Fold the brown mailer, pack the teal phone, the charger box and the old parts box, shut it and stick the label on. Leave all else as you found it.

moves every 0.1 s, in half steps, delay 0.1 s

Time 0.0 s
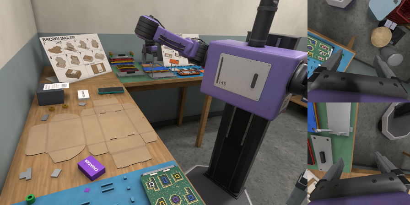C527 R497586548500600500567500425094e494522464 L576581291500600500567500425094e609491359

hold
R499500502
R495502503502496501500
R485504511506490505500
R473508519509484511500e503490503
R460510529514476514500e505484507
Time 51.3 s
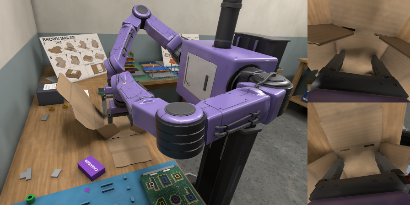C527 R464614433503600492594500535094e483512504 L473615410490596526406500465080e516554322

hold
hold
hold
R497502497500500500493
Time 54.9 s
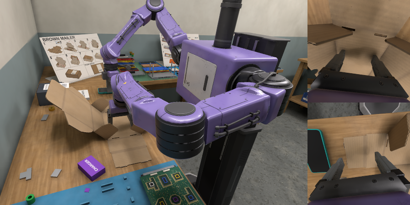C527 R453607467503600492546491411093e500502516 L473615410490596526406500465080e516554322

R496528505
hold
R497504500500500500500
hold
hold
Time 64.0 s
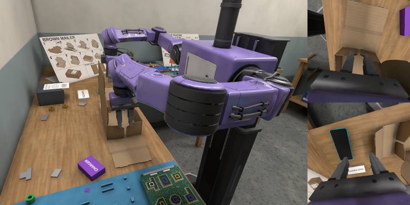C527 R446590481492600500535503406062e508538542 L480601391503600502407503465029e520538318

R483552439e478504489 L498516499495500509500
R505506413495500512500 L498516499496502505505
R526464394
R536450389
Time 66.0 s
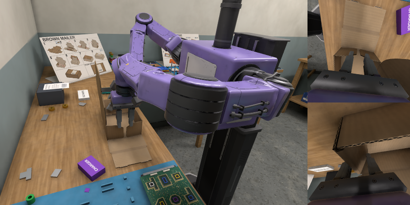C527 R453609438446582483534503406045e487521519 L480601391498600499406498465033e520537318

hold
R495508503500500500494
R495504506
R494500508501500498491
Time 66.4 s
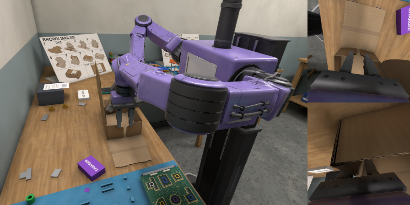C527 R453611438444581481534501406035e486524520 L480601391498600499406497465033e520537318

R494496508
R492494506503500500490
R493494505504500501490
R496496502504502501490
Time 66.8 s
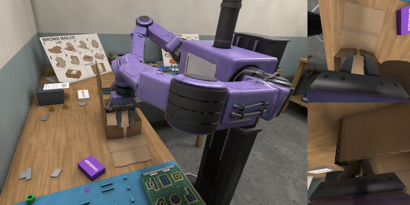C527 R452610438445581480535500406020e488524522 L480601391498600499406498465033e520537318

R496496502504502501490
R497498500504502501492
R497500500504500501492
R498500499503500500493
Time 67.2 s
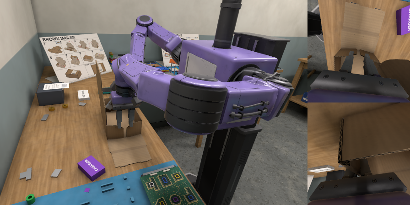C527 R452609439444581481534501406013e488524522 L480601391498600499406498465033e520537318

R498502499502500501493
R498500499500502500493
R498500499500502500493
hold
hold
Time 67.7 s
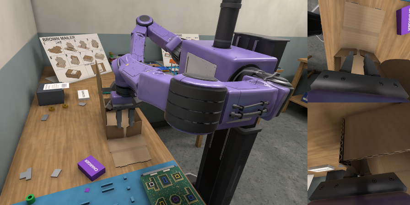C527 R452609439444581481534502406013e488524522 L480601391498600499406498465033e520537318

R498510496500502500507
R498518496
R498524496
R500526497
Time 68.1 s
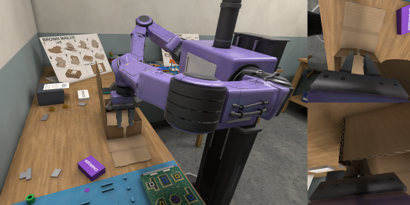C527 R452611439444581480535501406013e488524522 L480601391498600499406498465032e520537318

R501530496
R501534496501502498507
hold
hold
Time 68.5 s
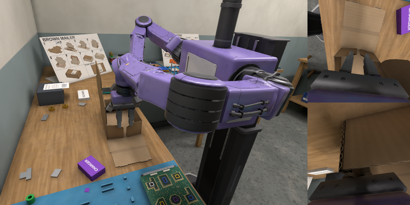C527 R452612439445581480535501406014e487525521 L480601391498600499406497465032e520537318

hold
hold
hold
L501514496
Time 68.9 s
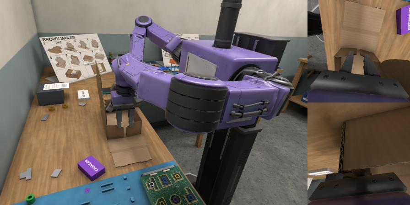C527 R452613439446582480535501406014e487525521 L480601391497600499406497465032e520537318

R497514495 L501492496
R497508495 L502466494501496498500e507484495
L506450487501484498500
R496506499 L511442478503468500500
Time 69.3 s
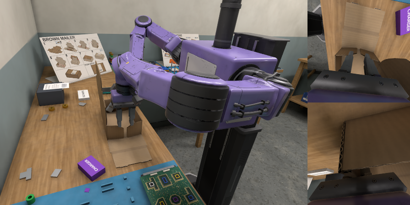C527 R452613439446582481535501406014e487524521 L480599391498600499407498464034e520536318

L516462469503444500500
L519484461504424501500e540468465
L519506456506410500500e541478464
L520520454507404501506e543486461
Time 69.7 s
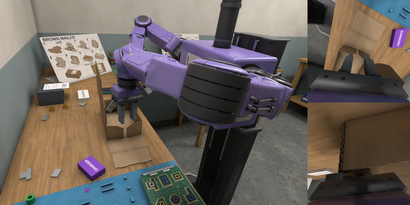C527 R452613438446582481535501406014e486524520 L483593386498600500422498437034e525530314

L520530451507404498500e543492461
L520538449508402496524e545500459
L519544446509402495500e546502460
L519548446509402495520e546508460
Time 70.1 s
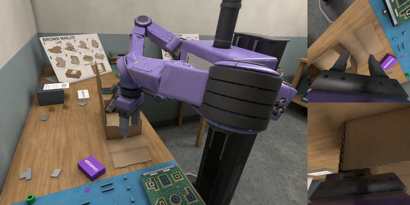C527 R452613438446582481534501406014e486524520 L486597378497600503466502406060e532528308

L517552449509406495500e544512464
L516554453509412495514e540514468
L511560465505438497500e525522477
L508560478
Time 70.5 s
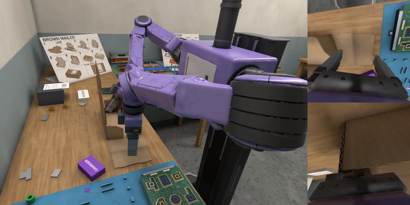C527 R452613438446582481534501406014e486524520 L489605370497600507517508402094e539530301

L503546490501486498500
L501526496500496500500
hold
hold
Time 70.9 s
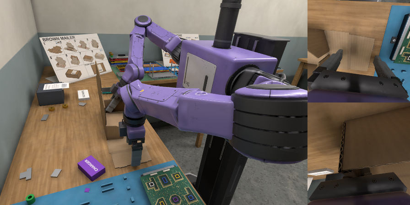C527 R452613438446582481534501406014e486524520 L490612368497600508527509404094e540533300

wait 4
L496500499
hold
hold
hold
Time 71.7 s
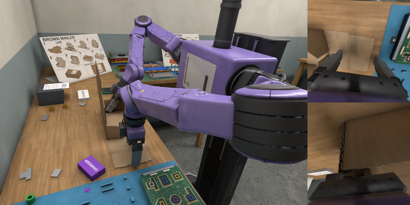C527 R452613438446582481534501406014e486524520 L490612368497600508527508404094e540533300

hold
L497516497
L495528496500502500500
L494528500
L494518508
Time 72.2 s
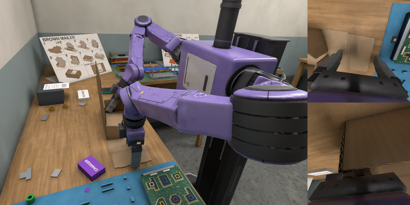C527 R452613438446582481534501406014e486524520 L489614367497600508527508404094e540534300

L494506516
L492506519
L492502519503500503500
L494500513502500507500
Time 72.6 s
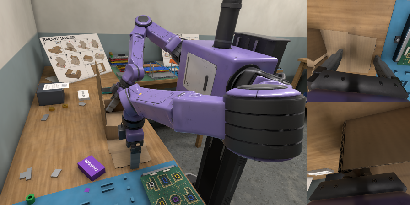C527 R452613438446582481534501406014e486524520 L489615368497600506526507404094e538533301

L495498509499500517500e507504495
L496498505494500526500e511498493
L496498505490500536500
L496496505489498538500
